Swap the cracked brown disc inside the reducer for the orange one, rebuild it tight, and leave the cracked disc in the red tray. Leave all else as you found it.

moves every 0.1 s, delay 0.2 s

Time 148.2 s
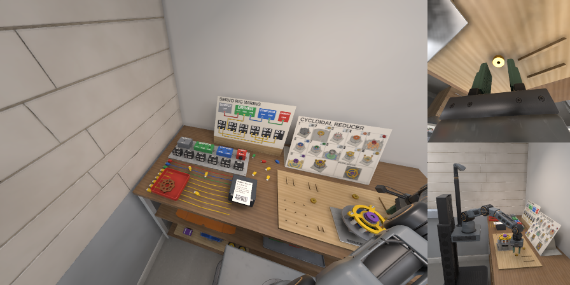C542 R690663311501600500563500578033e616589277 E518542

R500503500500500500497
R500511500
R500517500
R500518499
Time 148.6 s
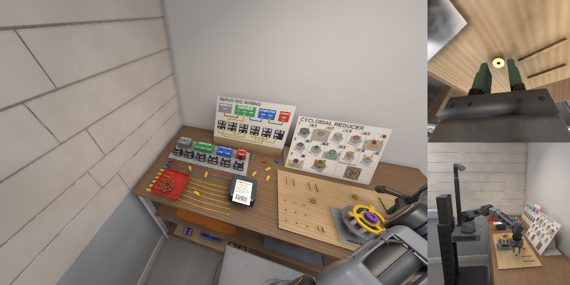C542 R690664311501600500563500578033e616589277 E518542

R500515499
R500508500
hold
R500501500500500500496
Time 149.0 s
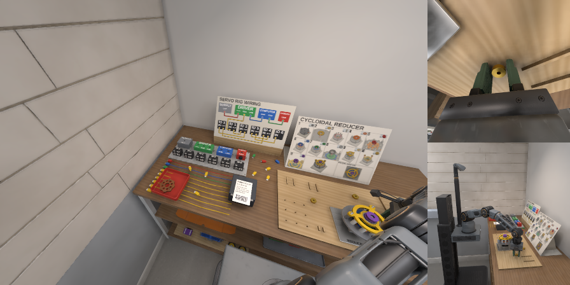C542 R690671311501600500563500578030e617592277 E518542

hold
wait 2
R500501500500500500496
hold
R500501500500500500496
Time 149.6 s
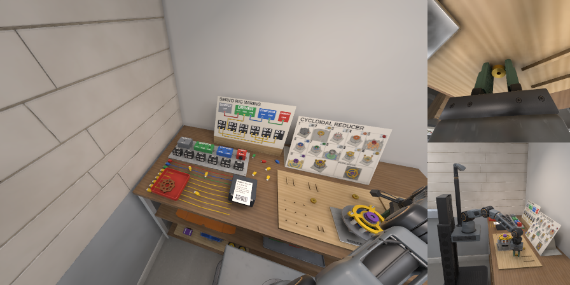C542 R690671311501600500563499578026e617592277 E518542

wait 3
R500491501
R500478500
R498462499500498500500
R495453497500496500500
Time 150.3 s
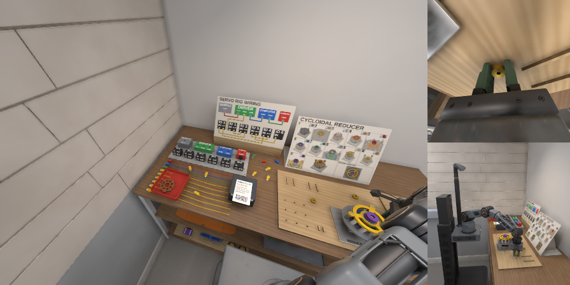C542 R690668311501600500563499578023e616590277 E518542

R488447494500492500500
R479447489500487501500
R469454483500480501500
R461464478500473500500
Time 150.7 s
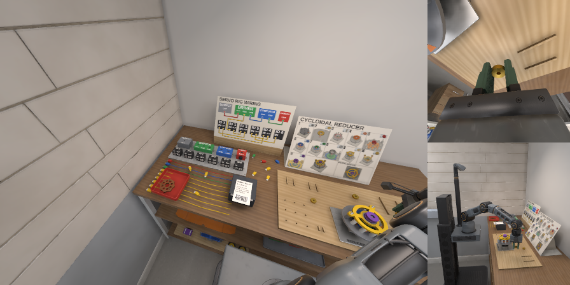C542 R688651309501600500558499582023e612580275 E518542

R454475474499468500500
R450485472499466500500
R451495473499467501500
R456502476500470501500
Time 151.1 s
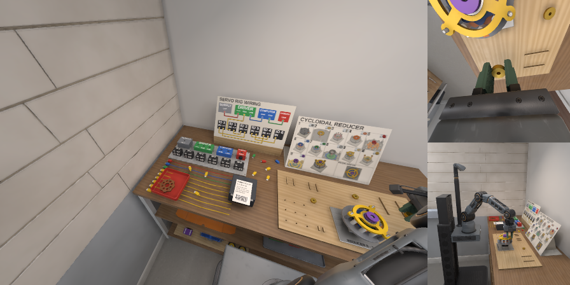C542 R669634299502600500518500598023e593554265 E518542

R470510484500480501500
R485516491500489501500
R495513497
R499506499
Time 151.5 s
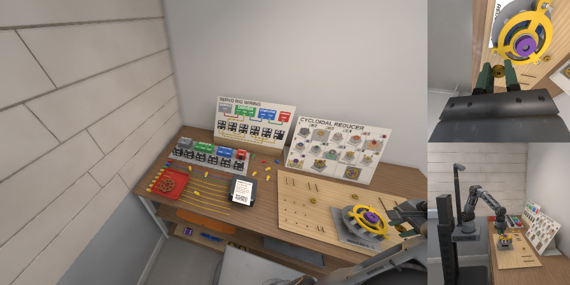C542 R653636291501600500482500598023e584547261 E518542

hold
hold
hold
R500504500
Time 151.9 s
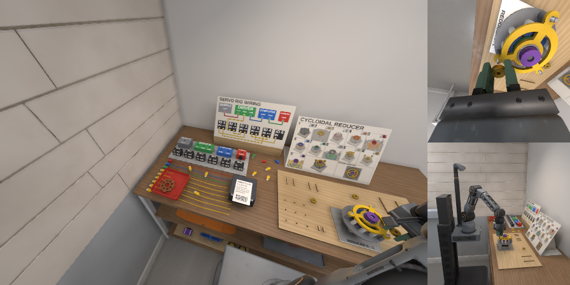C542 R653639290501600500479500598023e584548260 E518542

R500507499
R500509499
R500508500
R500507500
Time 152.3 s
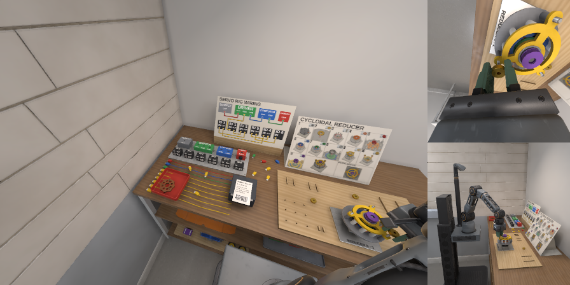C542 R653641290501600500480500598023e585548261 E518542

R500506500
R500505500
R500503500
R500502500
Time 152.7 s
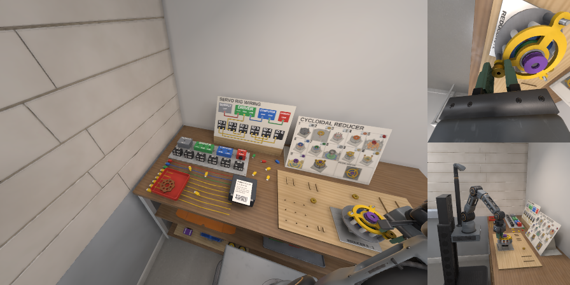C542 R653644290501600500480500598023e586549261 E518542

hold
hold
R500501500500500500510
R500501500500500500503
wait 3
R500500500
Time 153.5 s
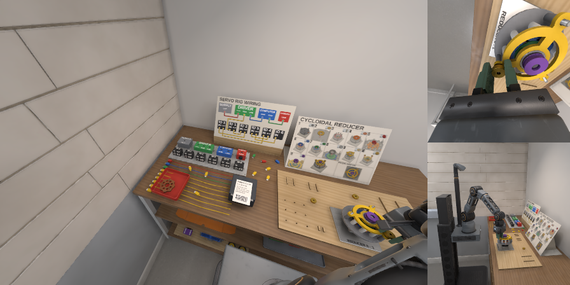C542 R653644290501600500480500598025e587549261 E518542

R505499500
R513499500
R514500502
R508500505
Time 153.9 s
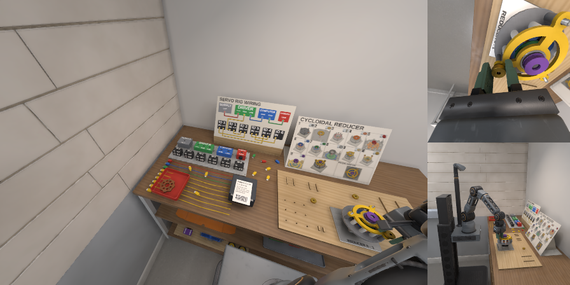C542 R653644290501600500480500598026e587549262 E518542

R492500503
R472500498
R469500493
R482500493500500500500
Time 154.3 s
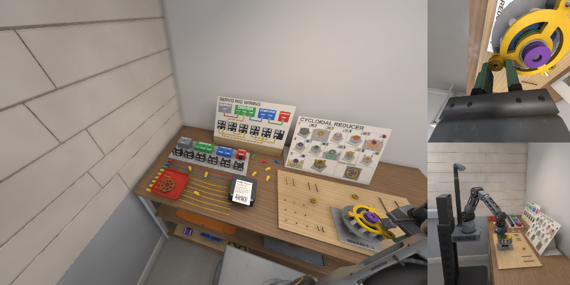C542 R655644291500600500479500598027e588551262 E518542

R506500497
R527499503
R530499506
R517500507
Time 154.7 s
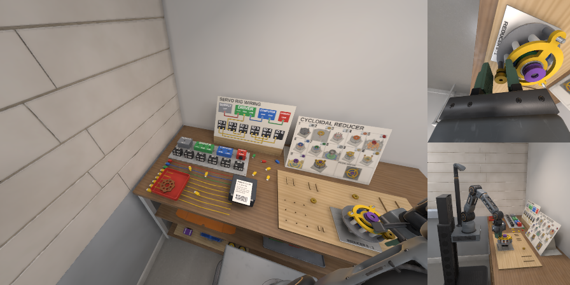C542 R649644289501600500479500598027e584548260 E518542

R494500504
R473500498
R469500493
R482500493
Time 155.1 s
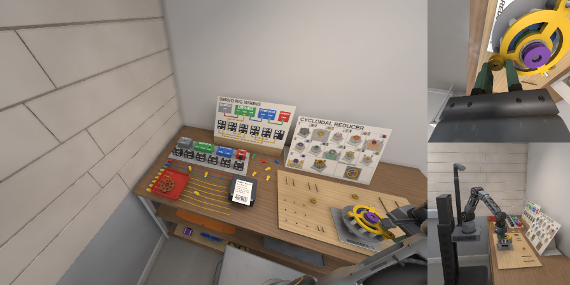C542 R654644291501600500479500598027e586549262 E518542

R505500497
R527500503
R530500507
R517500507
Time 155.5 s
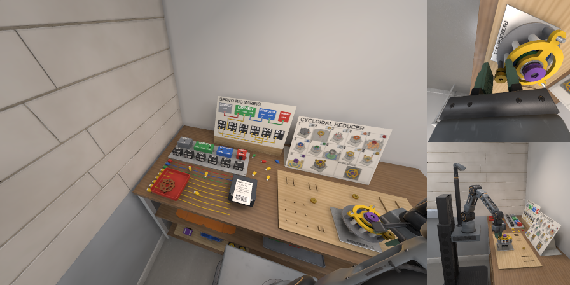C542 R649644289501600500479500598026e584547260 E518542

R494500503
R472500497
R469500494
R482500493
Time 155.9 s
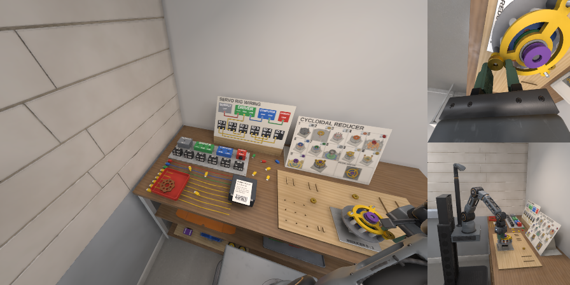C542 R655644291501600500479500598027e588550262 E518542

R506500497
R528500503
R531500507
R517500507
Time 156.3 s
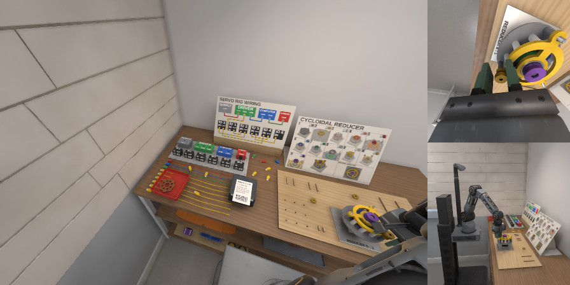C542 R651644289501600500479500598027e587549261 E518542

R493499504
R472499497
R469500494
R482500493
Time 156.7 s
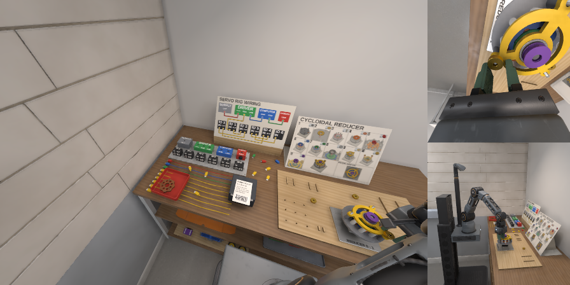C542 R654644291501600500479500598027e586549262 E518542

R506500497
R527500503
R530500507
R517500507
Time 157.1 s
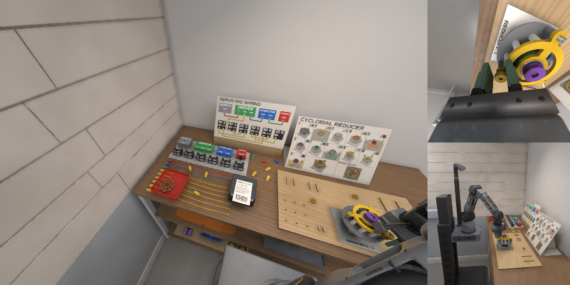C542 R649644289501600500479500598027e584548261 E518542

R494499504
R472500497
R468500494
R481500496
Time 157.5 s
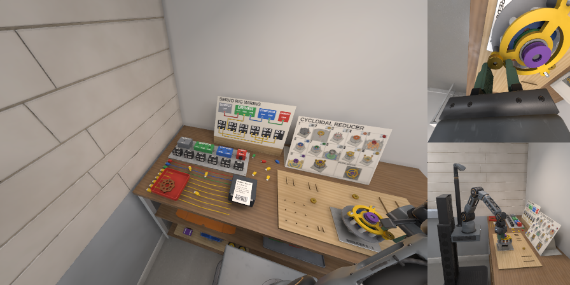C542 R654644291501600500479500598027e586549262 E518542

R495500498
hold
hold
hold
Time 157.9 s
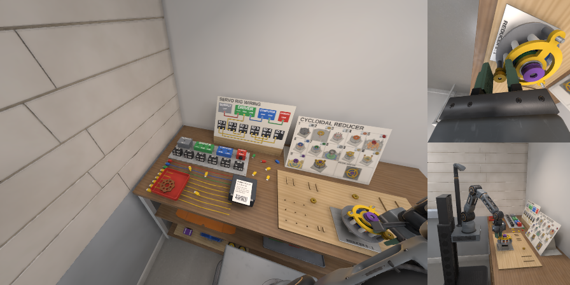C542 R648644289501600500479500598026e583547260 E518542

hold
R499500498
R502500497
R517500501
R531500506
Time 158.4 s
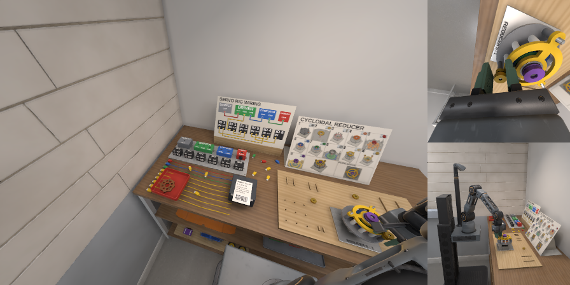C542 R647644289501600500479500598026e583547260 E518542

R526500507
R506500506
R482500501
R468501495
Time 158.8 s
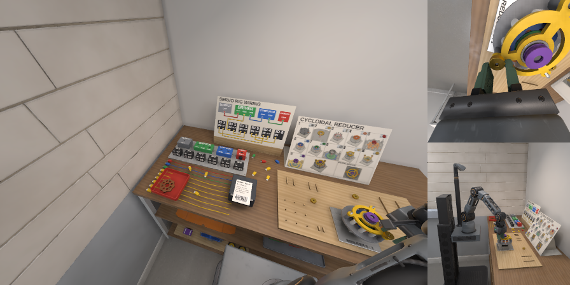C542 R656644291501600500479500598027e589551262 E518542

R474500493
R493500494
R518500500
R532500506
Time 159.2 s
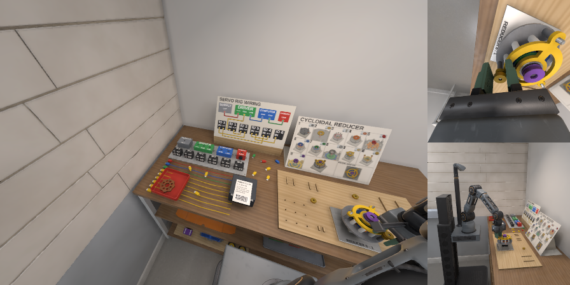C542 R648644289501600500479500598027e583547260 E518542

R525500507
R505500506
R481500501
R468501495
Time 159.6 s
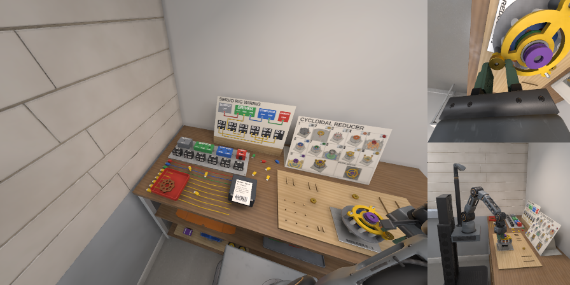C542 R656645291501600500479500598027e589551262 E518542

R474500494
R493500494
R518500500
R532500506
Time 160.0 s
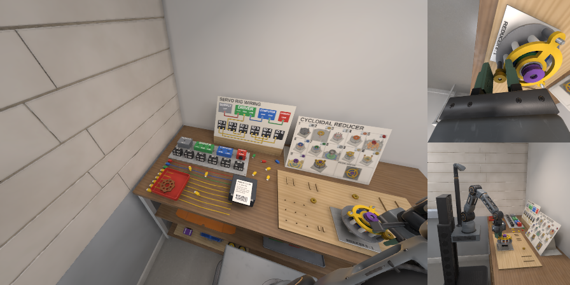C542 R648645289501600500479500598026e583547260 E518542

R525500507
R505500506
R481500501
R468501495
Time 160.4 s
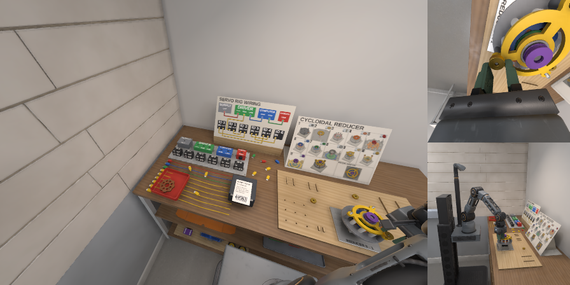C542 R656645291501600500479500598027e589551262 E518542

R474500493
R491500494
R508500500
R516500505
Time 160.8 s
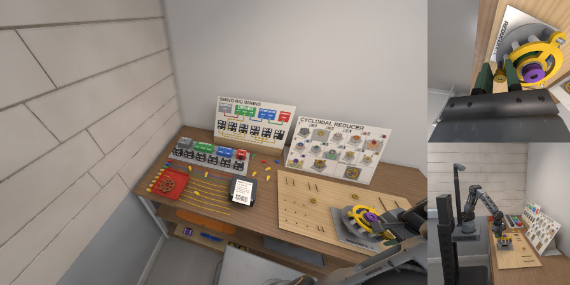C542 R647645289501600500479500598027e583547260 E518542

R512500504
R504500501
hold
R500500500500500500492
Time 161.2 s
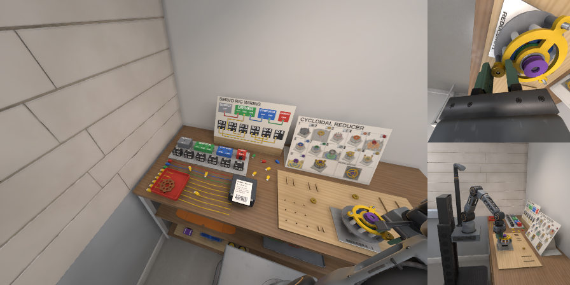C542 R651645290500600500479500598026e586549261 E518542

hold
hold
hold
hold
hold
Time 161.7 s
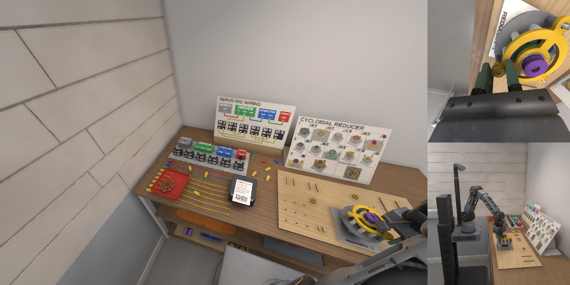C542 R651645290500600500479500598024e586549261 E518542

hold
R500500501500500500492
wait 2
R500500500500524500500
R500500500500547500500
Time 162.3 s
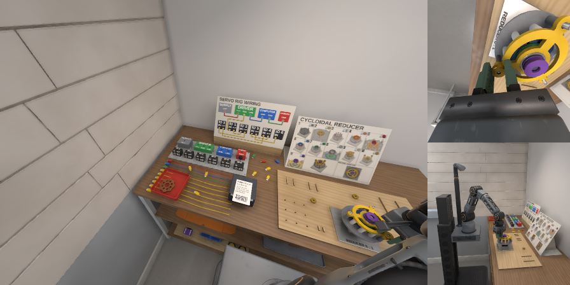C542 R651645290501600500479500598023e586549261 E518542

R500500499500556500500
R500500499500557500500
R500500499500557500500
R500500500500557500500
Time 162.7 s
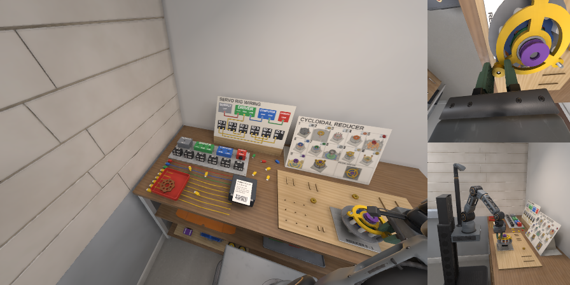C542 R651645290501600500533500594023e586549261 E518542

R500500500500557500500
R499500500500555500500
R499500500500543500500
R500500500500531500500
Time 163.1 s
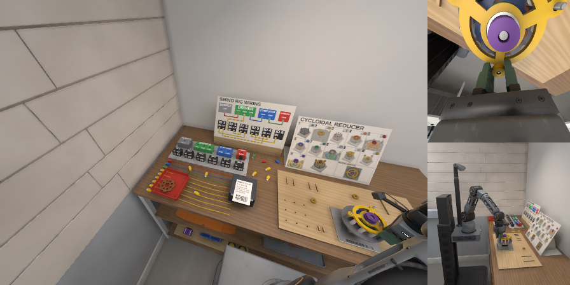C542 R651645290501600500593499537023e586549261 E518542

R500500500500525500500
R499500500500523500500
R499500500500523500500
R499500500500522500500
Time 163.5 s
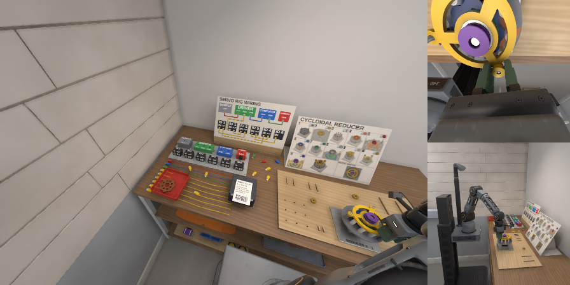C542 R651645290501600500598499481023e586549261 E518542

R499500500500517500500
R499500500500512500500
R500500500500500500500
hold
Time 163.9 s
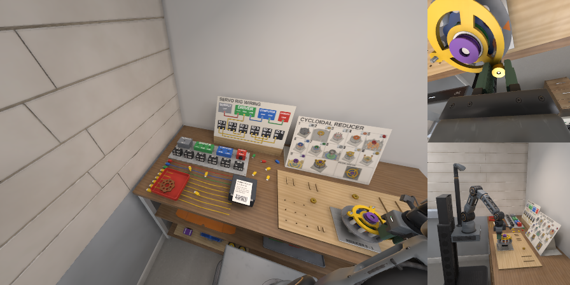C542 R651645290501600500590499457023e585549261 E518542

R500500500500497500500
hold
hold
R500500500500499500510
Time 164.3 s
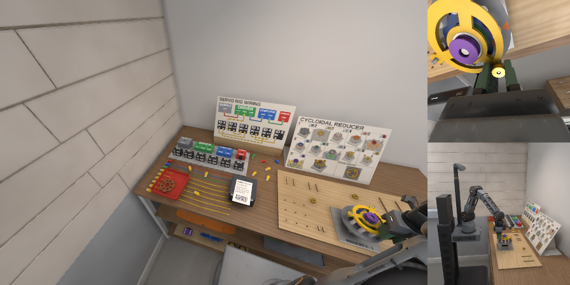C542 R651645290501600500590499456023e586549261 E518542

R500500500500499500508
hold
hold
hold
R500494500
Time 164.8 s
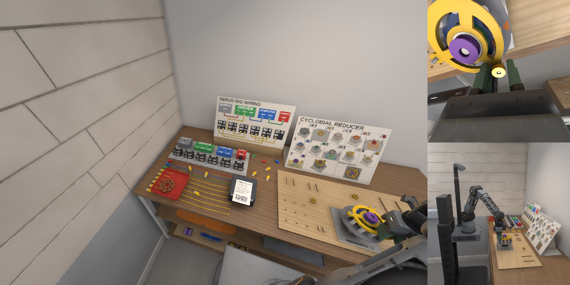C542 R651645290501600500590499457031e586549261 E518542

R500485500
R503476507500497500500
R507471516500492500503
R514478532500485500500
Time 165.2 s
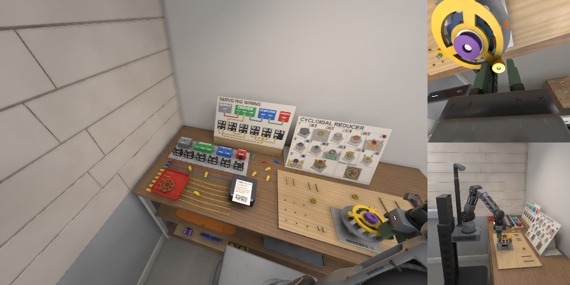C542 R652639291501600500591499458031e584547261 E518542

R521491546500478500500
R525500555499474500500
R526502557500473500500
R525508556500474500500
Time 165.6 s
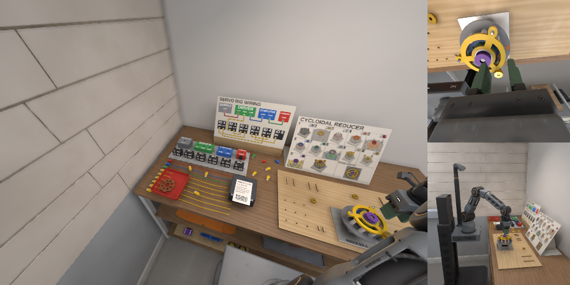C542 R660633308501600500599499487034e590554269 E518542

R525517554500474500500
R522529547500477500500
R518541539501481500500
R513549527501487500500
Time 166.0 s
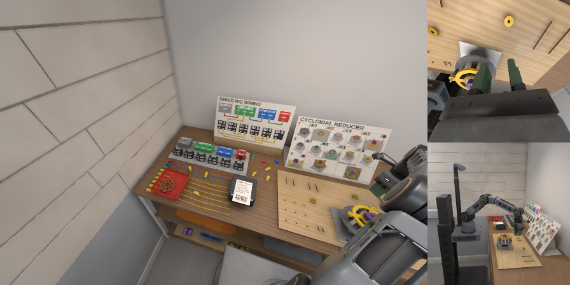C542 R670640331501600499597500524034e602572283 E518542

R508551516501493500500
R504541507501497499500
R501529503
R500516501
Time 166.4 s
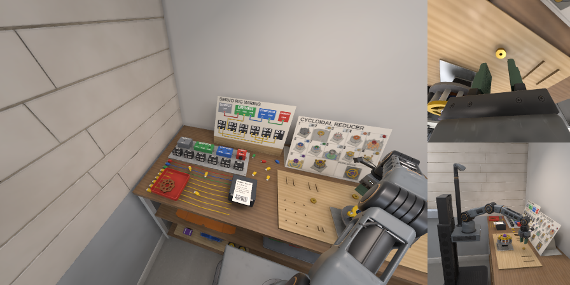C542 R674658339500600500593500536034e608587289 E518542

R500507500500500500500
hold
hold
R502508499500500500496
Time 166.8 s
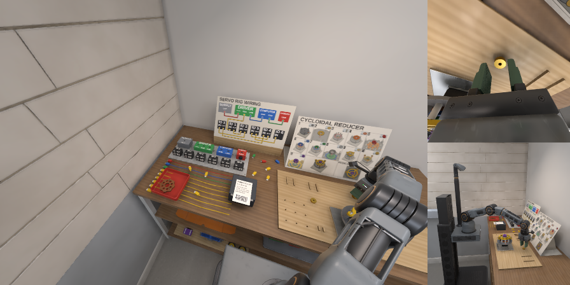C542 R674664339501600500593500537034e609590290 E518542

R503516498
R502519499
R501515500
R500509500
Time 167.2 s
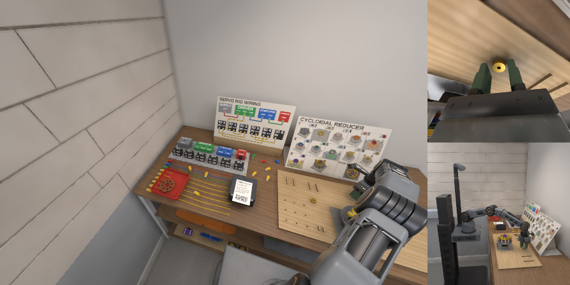C542 R675668338500600500593500537034e609593290 E518542

hold
hold
R500501500500500500496
hold
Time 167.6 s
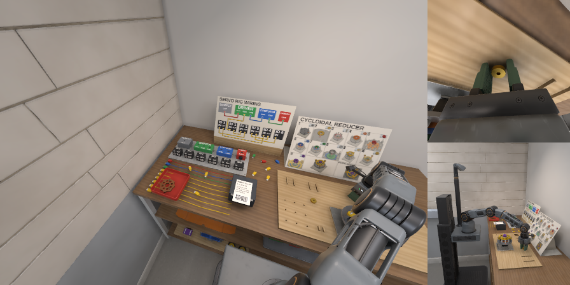C542 R675671339501600500593499537030e610595291 E518542

R500501500500500500496
hold
R500501500500500500496
hold
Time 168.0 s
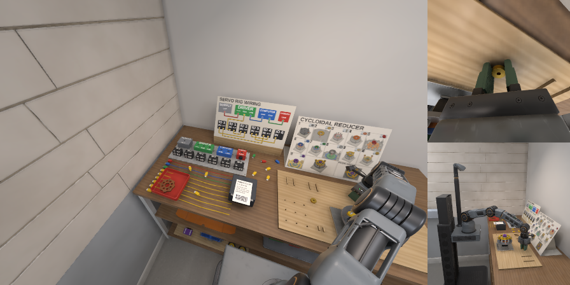C542 R675671339501600500593499537023e610594291 E518542

R500501500500500500496
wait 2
R500495500
R500488500
R500478500
R499470499
R498460497500497500500
R496452494500493500500
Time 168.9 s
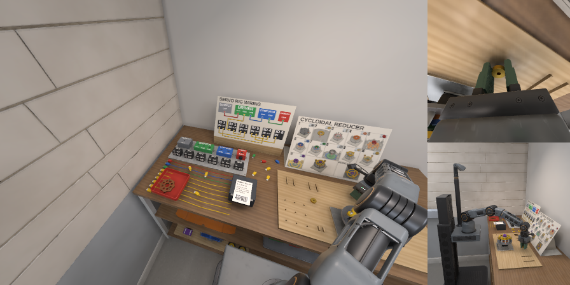C542 R675666339501600500593499537023e609592290 E518542

R492450487500486500500
R487455479500477500500
R480464469499467501500
R476475463499460501500
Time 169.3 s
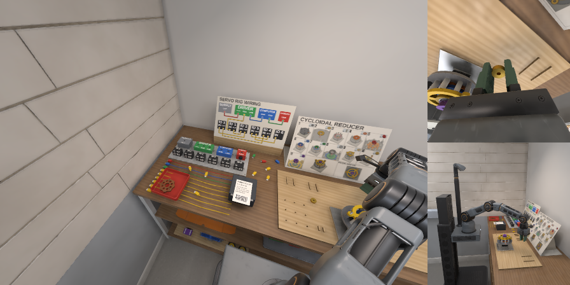C542 R672645334501600500586499551023e603575284 E518542

R476487463500459500500
R479496467500464500500
R486505477499475500500
R492510488499486500500
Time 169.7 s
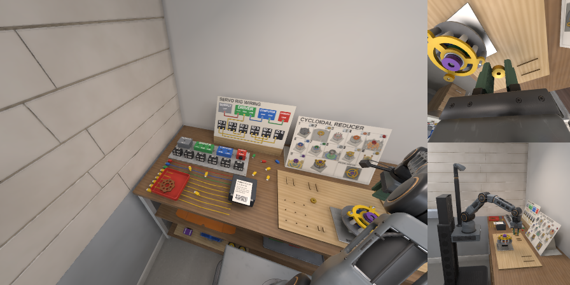C542 R663636320501600501546499589023e594558274 E518542

R497509495500494501500
hold
R500501500500500500500
R500500501
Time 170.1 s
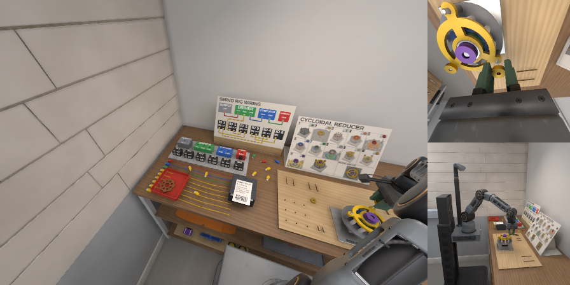C542 R659638315501600500528500596023e593557273 E518542

hold
hold
R500503499
R500507498
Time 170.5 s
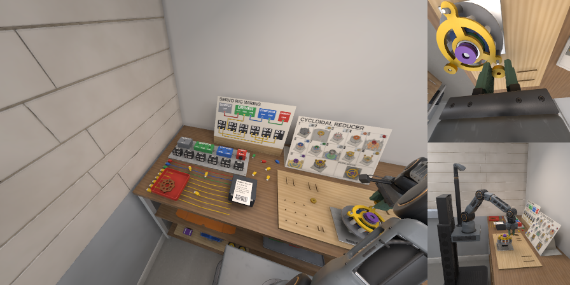C542 R659639315501600500528500596023e593557273 E518542

R501509498
R500508499
R500507500
R500507500500502500500
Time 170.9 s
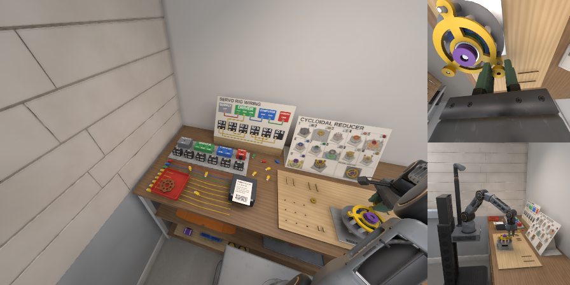C542 R660642314501600500528500596023e593557273 E518542

R500505500500515500500
R500504500500528500500
R500501500500534500500
R500500500500532500500
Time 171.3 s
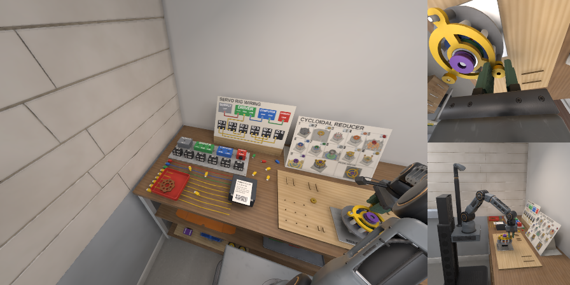C542 R660644314501600500542500591023e594558273 E518542

R500500499500520500500
hold
R500500499500501500500
hold
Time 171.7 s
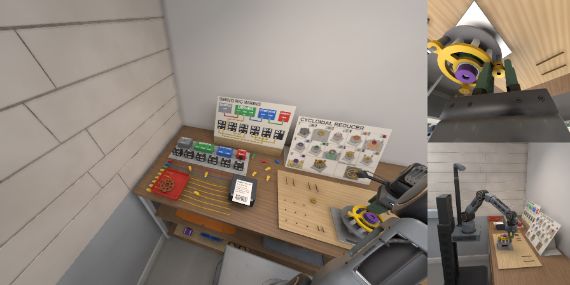C542 R660644314501600500572499569023e594558273 E518542

R500500499500500500510
R500500499500500500503
hold
hold
hold
